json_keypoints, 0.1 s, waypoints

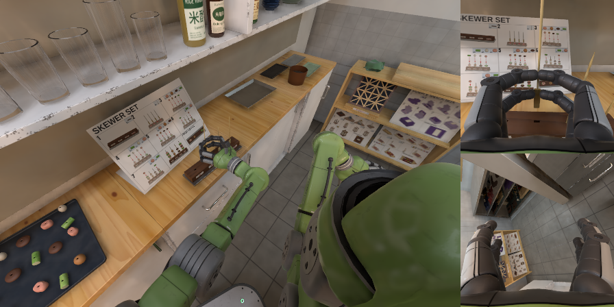R 215 -616 100, -44 -61 -66, -1 74 -67, 126, tips 18 -74 147, 18 74 147, -18 74 147, -18 -74 147. L 617 -173 138, 93 37 0, 37 -93 0, 0, tips 19 7 130, 18 -6 130, -18 -11 131, -18 12 131. Base. Head -26 48. Camera 103 -37 668, 60 -29 -75, -44 -90 0
{"right": {"points": [267.6, -542.9, 179.5, 215.3, -669.9, 149.7, 213.8, -562.1, 51.1], "thumb": [18.4, -73.9, 146.7], "index": [18.4, 73.8, 146.7], "middle": [-18.4, 73.8, 146.7], "ring": [-18.4, -73.7, 146.7]}, "left": {"points": [505.7, -217.0, 138.6, 620.9, -181.8, 138.0, 613.5, -163.2, 138.0], "thumb": [18.7, 6.9, 129.7], "index": [18.4, -5.8, 129.7], "middle": [-18.4, -10.6, 131.0], "ring": [-18.4, 12.0, 131.0]}, "base": [0.0, 0.0, 0.000], "head": [-0.453, 0.845]}

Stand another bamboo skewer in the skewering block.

{"right": {"points": [266.4, -543.5, 179.8, 215.3, -670.7, 149.0, 214.3, -562.6, 50.7], "thumb": [18.4, -73.8, 146.7], "index": [18.4, 73.6, 146.7], "middle": [-18.4, 73.6, 146.7], "ring": [-18.4, -73.6, 146.7]}, "left": {"points": [505.5, -219.5, 122.3, 620.9, -184.8, 121.6, 613.1, -165.4, 121.6], "thumb": [18.7, 3.9, 128.7], "index": [18.4, -1.2, 128.2], "middle": [-18.4, 4.5, 121.1], "ring": [-18.4, -6.9, 117.0]}, "base": [0.1, -0.2, 0.000], "head": [-0.440, 0.845]}
